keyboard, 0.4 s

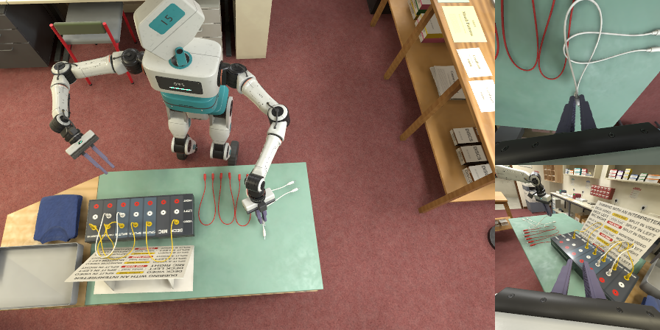R -562 1308 499, 67 48 -57, -65 0 -76, 26. L 98 1418 309, 16 93 -34, 89 1 45, 11. Base. Camera 1507, 2 93 37, 100 -2 0

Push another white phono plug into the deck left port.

L> a2 r36 w36 i6 q14 j4 x11
